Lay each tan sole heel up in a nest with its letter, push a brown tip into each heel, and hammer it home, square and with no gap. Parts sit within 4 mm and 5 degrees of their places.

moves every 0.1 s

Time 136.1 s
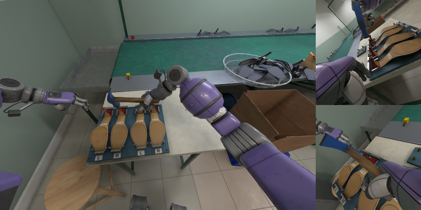C550 R482591314462559429440543568000t535565602i521542564m505540564r490538559e561574277 L398608333508599513407512465056t515489624i523417625m506418625r490460566e375534255 E510550

R483581513491519482500
R494523503497505496500
R516419487509481519500e523486505
R523409484511479521500
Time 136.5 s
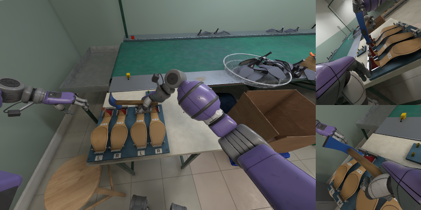C550 R482592314461558428441544567000t535565601i521542564m505540564r490538559e561574277 L398608333508599513407512465056t515489624i523417625m506418625r490460566e375534254 E510550

R510459491506490510500i500501495
R501494498
hold
Rt499502499
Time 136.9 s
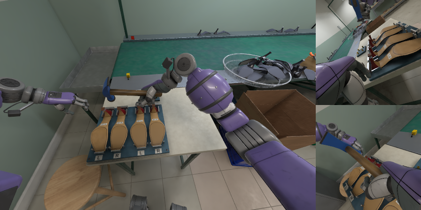C550 R484582312463559428432536564000t535565601i521542564m505540564r490538558e563572278 L398608333508599513407512465056t515489624i523417625m506418625r490460566e375534255 E510550

R499499500i499501495
R491499500t500503500m500500501
R480500500500499501500
R470500499i500501495
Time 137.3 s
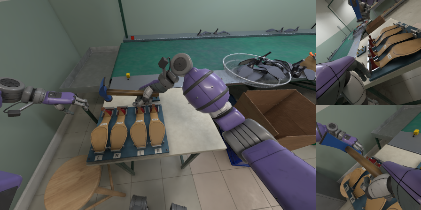C550 R480582312464558427432537563000t535565602i520542564m505540564r490538558e560572279 L398608333508599513407512465056t515489624i523417625m506418625r490460566e375534255 E510550

R463500499500499501500
R465500499500499501500t499503498m500500499
R473503499500500500500
R476539504497511492500e489503499
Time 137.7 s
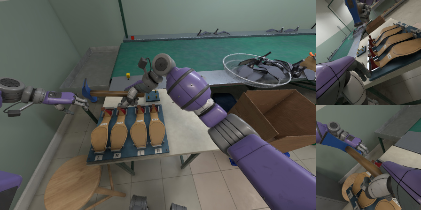C550 R466583312466558426431538562000t535565603i520542564m505540564r490538558e550570282 L398608333508599513407512465056t515489624i523417625m506418625r490460566e375534255 E510550

R474586511493523482500e490502499
R479595512493525480500t499503497e489496503
R499512503501505498500e513484509
R521420492507481518500e536475512
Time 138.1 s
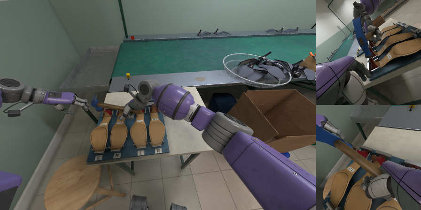C550 R459607315460560430454553571000t535566601i520542564m505540564r490538560e548568283 L398608333508599513407512465056t515489624i523417625m506418625r490460566e375534255 E510550

R515444494505486513500i501501495
R489549506497513490500
R484574508494519485500t499502499e480510496
R503484498501496504500e512488505
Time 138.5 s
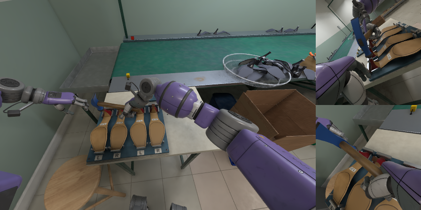C550 R458610315460560431457554572000t535566601i521541563m505540564r490538559e548566284 L398608333508599513407512465056t515489624i523417625m506418625r490460566e375534255 E510550

R521415491507479519500i500502496e531477509
R506482498502496503500e508495501
R483579510494520483500e472515495
R490543504496510492500t499502499i500502496e490503500
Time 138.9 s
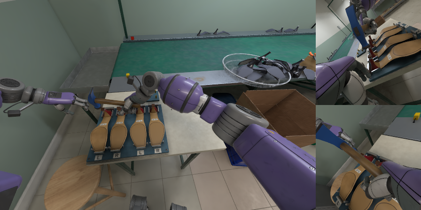C550 R459607316460560430454553571000t535566601i520542563m505540564r490538559e549564286 L398608333508599513407512465056t515489624i523417625m506418625r490460566e375534255 E510550

R514436492506484515500e527479507
R517435493506485514500
R492536504498510492500
R483576509494519484500
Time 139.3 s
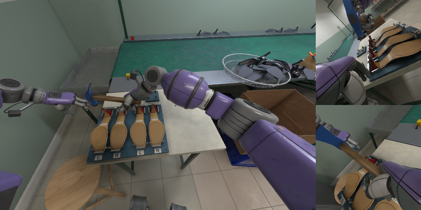C550 R460601315461560430448549570000t535566601i520542563m505540564r490538559e552561287 L398608333508599513407512465056t515489624i523417625m506418625r490460566e374534255 E510550

R501488498501496503500e506498501
R519420490506480518500e529481506
R505488499501498502500i501502496e506496501
R483579510494521483500t499502499e470517495
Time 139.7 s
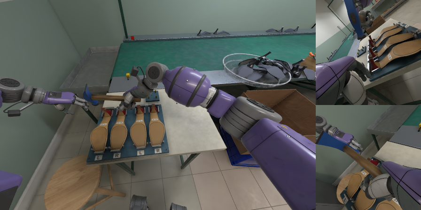C550 R461595315462559429444546569000t535565601i521542564m505540564r490538559e554559288 L398607333508599513407512465056t515489624i523417625m506418625r490460566e374534255 E510550

R491533503497507494500e490509497
R516424491507480517500e527484504
R515449494505488511500e520488504
R488554507496515488500e478511497
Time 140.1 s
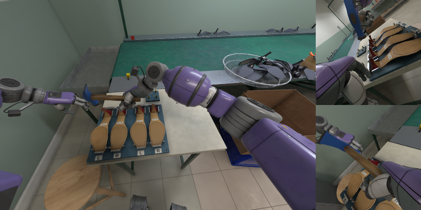C550 R462591314462559429440543567000t535565602i521542564m505540564r490538559e555558288 L398607333508599513407512465056t515489624i523417625m506418625r490460566e374534255 E510550

R484568507494516486500i500502496
R506462495503490509500
R519426491506482517500t499502499i500502496
R500510501500503498500e498500500
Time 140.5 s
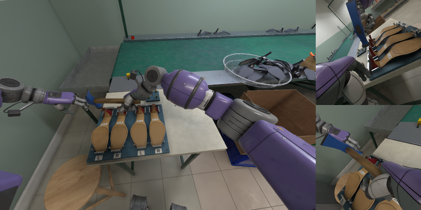C550 R462591314462558428440544567000t535565602i521543564m505540564r490538559e555559287 L398608333508599513407512465056t515489624i523417625m506418625r490460566e375534255 E510550

R482581509494520482500e471515496
R495514501499503498500i500501495e497503499
R517419490507480518500e529483504
R511468496503493507500e513492502
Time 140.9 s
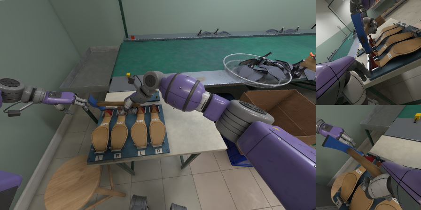C550 R462594314462559428442545568000t535565602i521543564m505540564r490538559e556559287 L398608333508599513407513465056t515489624i523417625m506418625r490460566e375534255 E510550

R485571508495518485500e472515496
R487552506495512490500e482513497
R510444493504485513500e520489503
R517435492506484514500
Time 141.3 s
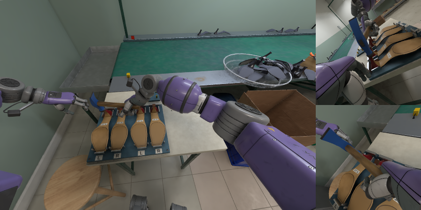C550 R462597314462558428445548568000t535564602i521542564m505540564r490538559e555559286 L398608333509599513407513465056t515489624i523417625m506418625r490460566e376534254 E510550

R493536503498510492500
R483578509494519484500
R500490499501497503500i500502496e505498500
R518420490507480518500t500503498e529481505
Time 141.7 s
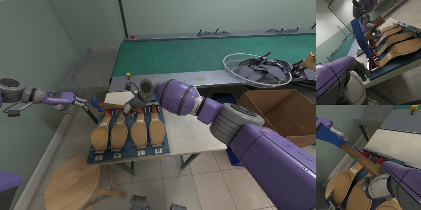C550 R460603315461559429450551570000t535565602i521542564m505540564r490538559e553561286 L398608333509599513407513465056t515489624i523417625m506418625r490460566e376534254 E510550

R505489498501498502500e505496501
R483581510493521483500e469518495
R490536504497508493500e489509498
R514428491506481516500e526485504
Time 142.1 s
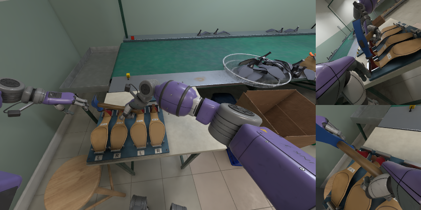C550 R459607315460559430454553571000t535566601i520542564m505540564r490538559e551562286 L398608333508599513407512465056t515489624i523417625m506418625r490460566e376534254 E510550

R514450494505488511500e520489503
R488557506496516488500i500501495e479512496
R485567507494516486500t499502499
R506464495503490509500
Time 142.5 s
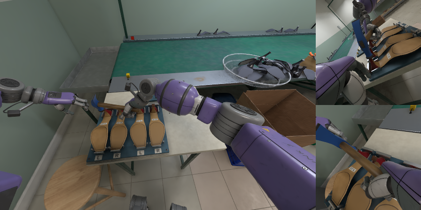C550 R459609315460560430456554571000t535566601i520542564m505540564r490538559e550562286 L398608333508599513407512465056t515489624i523417625m506418625r490460566e375534254 E510550

R518426491507482517500
R499510501500504498500t499502499e497500500
R482582510493521482500t499502499e469515496
R496513501499502498500e497504499
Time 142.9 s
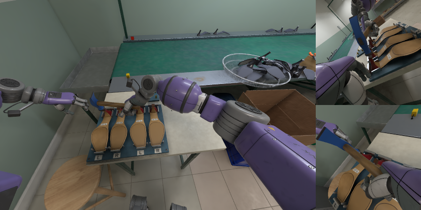C550 R459608316460560431456554572000t535566602i520542564m505540564r490538559e549562287 L398608333508599513407512465056t515489624i523417625m506418625r490460566e375534255 E510550

R517421490507479518500e529484504
R510469497503493506500e513492502
R485571509495519485500e472515496
R487553505495512490500e483513496
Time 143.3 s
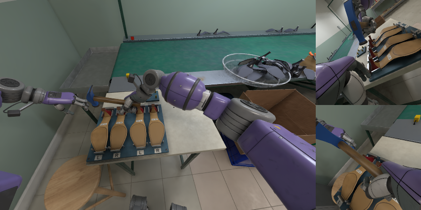C550 R459605316460560430453552571000t535566602i520542564m505540564r490538559e550561287 L398607333508599513407512465056t515489624i523417625m506418625r490460566e374534255 E510550

R510445492504485513500e520489503
R524402488509476521500e533478505
R514440491506485514500i501501495
R503485497
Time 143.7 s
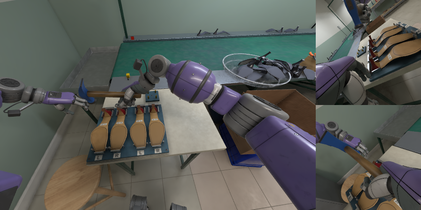C550 R464583312465558427432537563000t535565602i521542564m505540564r490538558e558556288 L398608333508599513407512465056t515489624i523417625m506418625r490460566e375534255 E510550

hold
hold
Ri500501495
R500500500
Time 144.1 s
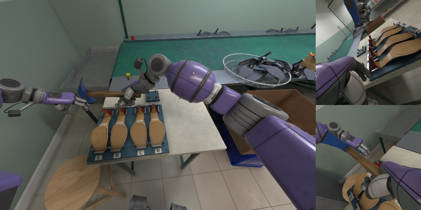C550 R465583312465558426431538562000t535565602i521542564m505540564r490538558e558556288 L398608333508599513407512465056t515489624i523417625m506418625r490460566e375534255 E510550

Rt499503498
R499502501500501502500
R497507502500503502500m500500501
R489546509499512493500
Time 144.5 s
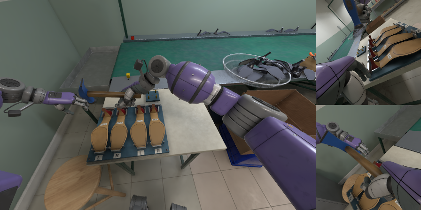C550 R464584312464557427432538563000t535565602i521542564m505540564r490538558e558557287 L398608333508599513407512465056t515489624i523417625m506418625r490460566e375534255 E510550

R479603517498525478500e469520495
R485584513499519481500i500502495
R505477496502495506500m500500499
R517422489503484518500m500500499
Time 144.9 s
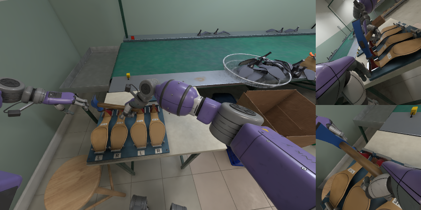C550 R460604316461561431449548572000t535566602i521542564m505540565r490538559e552561286 L398608333508599513407513465056t515489624i523417625m506418625r490460566e376534255 E510550

R502499501501501500500e502498501
R484581512499518482500e469512497
R494523502499504496500e494504499
R514423488502483518500e529487503
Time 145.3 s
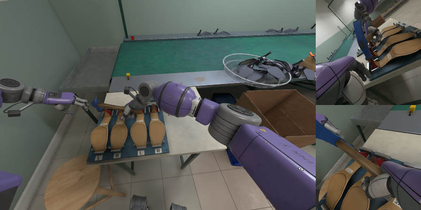C550 R459609316460562433453550573000t535566601i521542564m505540564r490538559e551562286 L398608333509599513407513465056t515489624i523417625m506418625r490460566e376534254 E510550

R512458495502492509500e518492502
R488565510500515485500e473511497
R488560508498512487500t499502499i500501496e478512497
R508451492501489512500e519492503
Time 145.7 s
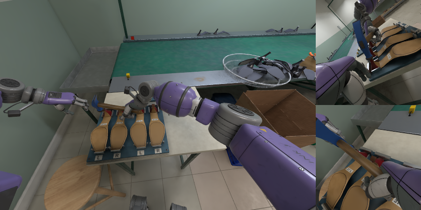C550 R458611317461563433456550574000t535566602i521542563m505540564r490538560e550562286 L398608333508599513407512465056t515489624i523417625m506418625r490460566e376534254 E510550

R521403486502479523500e535483504
R514434489502485516500
R504480496
hold
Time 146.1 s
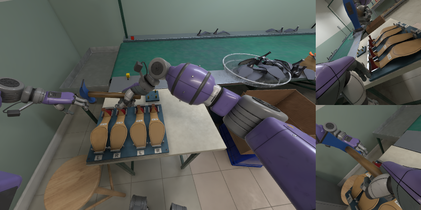C550 R464585313462557427433538564000t535565602i521542564m505540564r490538558e558557287 L398608333508599513407512465056t515489624i523417625m506418625r490460566e375534255 E510550

hold
hold
hold
hold
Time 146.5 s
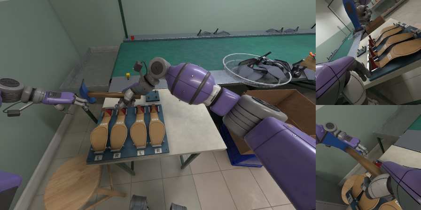C550 R463585313462557427433538564000t535565602i521542564m505540564r490538558e558557287 L398608333508599513407512465056t515489624i523417625m506418625r490460566e375534255 E510550

R503501508506501500500t499503498
R506502516512501498500
R509503521516501496500
R509504523518502496500 L500498501499500500500
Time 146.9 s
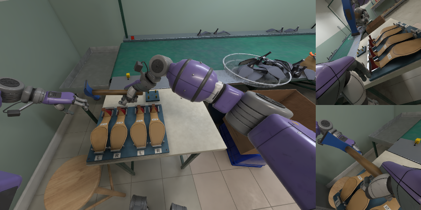C550 R466587320465571439436530571000t535565602i521542564m505540564r490538558e559555288 L398608333508599513407512465056t515489624i523417625m506418625r490460566e375534255 E510550

R509505523518502496500 L502490505495497500500
R510505523518502496500 L505480510490494499500
R510505523518502496500 L507473515487492500500
R509506523518502496500 L510469517486490500500e507509518
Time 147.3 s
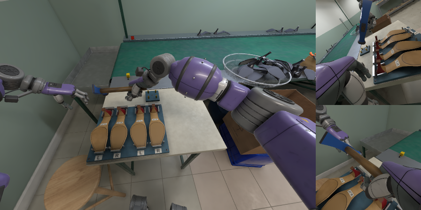C550 R471590331470587460440515579000t535565602i521542564m505540564r490538558e562552289 L400599337508600498411507455056t515489624i523417625m506418625r490460566e376536258 E510550

R509506524518502496500i500501495 L513469518486488501500e508506520
R510506524519502496500 L516471518487487502500e509505522
R510506523518502496500 L520475517488486503500e509504519
R509505523518502496500 L523477516490484503500
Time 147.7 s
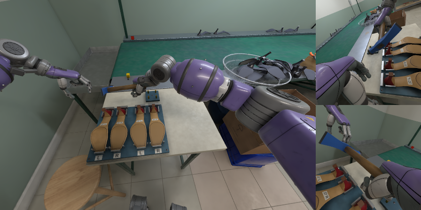C550 R475594342477596485443499582000t535565602i520542564m505540564r490538558e564550288 L408587344507598481422494438056t515489624i523417625m506418625r490460566e380539266 E510550

R508506522518502496500e505498499 L526482515493484503500
R509506522518502496500t499503498 L528484515495483502500
R509505522518502496500 L530487514497482502500
R509507522518502496500 L532490512498482501500
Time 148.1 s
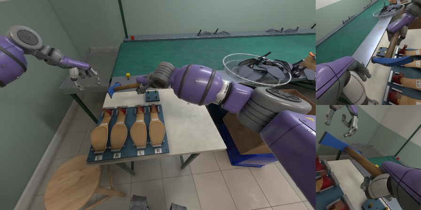C550 R479597353485598512444481581000t535565602i520542564m505540564r490538558e565551288 L420580350509597477441486421056t515489624i523417625m506418625r490460566e383539272 E510550

R509507522518502496500i500501494 L533493511500482500500
R509507522517502496500 L534496511502482500500
R507506520516501496500 L536498510503481498500
R506504515512501498500 L535500509504482497500
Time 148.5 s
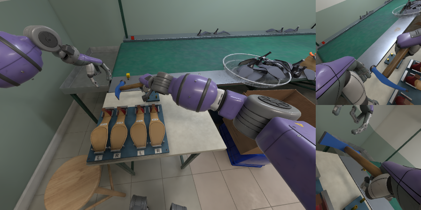C550 R483600363493593535443467575000t535565602i520542564m505540564r490538558e564556287 L436579355516597483464489407056t515489624i523417625m506418625r490460566e385540275 E510550

R503501507507501500500 L535502508505483496500
Ri500502495 L536503507506483495500
R500499500 L532503506506486495500
L524502504505489496500
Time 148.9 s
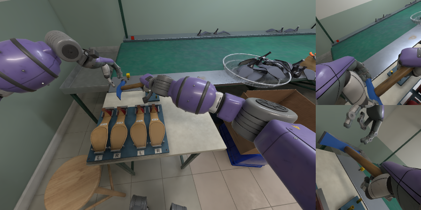C550 R484600364494592539444464574000t535565602i520542564m505540564r490538558e563558286 L450580359525597495485499401056t515489624i523417625m506418625r490460566e388544278 E510550

L513502502
Ri501502495 L504501501
L500500500500499500500
hold
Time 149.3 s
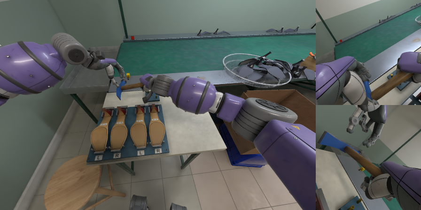C550 R484600364494592539444464574000t535565602i521542564m505540564r490538558e563558286 L452580359526597498489500401056t515489624i523417625m506418625r490460566e389545279 E510550

Rt499504498
hold
hold
hold
L499500500
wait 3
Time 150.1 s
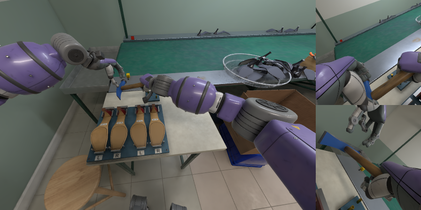C550 R484600364494592539444464574000t535565602i521542564m505540564r490538558e563558286 L452580359526597497489500401056t515489624i523417625m506418625r490460566e388545278 E510550

Ri500502494 L501509500500499499500t500495500i500505500m500505500e499499499
L502518500
Rt499503498 L503521501500499498500i500505500m500505500
L505520501t500496500i500505500m500505500
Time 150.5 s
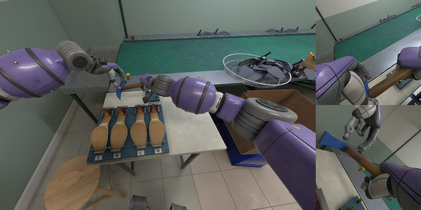C550 R484600364494592539444464574000t535565602i520542564m505540564r490538558e563558286 L453586359528596498491500400047t515484625i523422625m506422625r490460566e388546278 E510550

L505519500500499499500t500496500i500505500m500505500
L504515499t500496500i500504500m500505500
L502509499t500496500i500504500m500505500
L501503500t500496500i500504500m500505500
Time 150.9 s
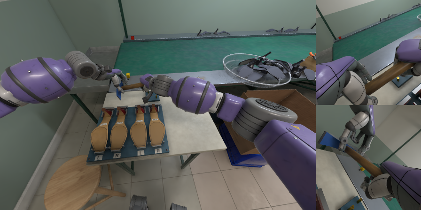C550 R484600364494592539444464574000t535565602i520542564m505540564r490538558e563558286 L454592359529596498491500400037t515480625i523427625m507428625r490460566e389548278 E510550

Lt500495500i500504500m500505500
Lt500495500i500504500m500505500
Lt500495500i500504500m500505500
Lt500495500i500504500m500505500
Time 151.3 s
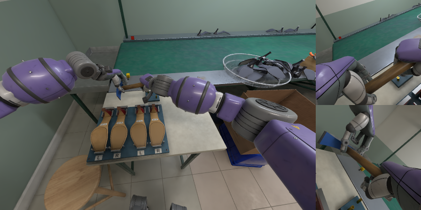C550 R484600364494592539444464574000t535565602i520542564m505540564r490538558e563558286 L455593359528596498491500400026t515475625i523433625m507434625r490460566e389549278 E510550

Lt500495500i500504500m500505500
Lt500498500i500504501m500501500
R500499500500500501500 Lt500500499i500504500
Lt500492498i500502499m499505498r500500499
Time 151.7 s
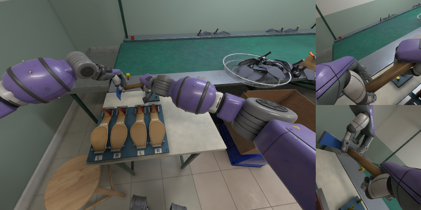C550 R484600364494592539443464574000t535565602i520542564m505540564r490538558e563557286 L455593359528596498491500400023t515473625i524436626m507436626r490460566e389549278 E510550

Lt501481494i499506497m499510496r500500497
Lt502471490i498511496m499514494
Ri501502495 Lt503471490i498512496m499515494r500500497
Lr500500497
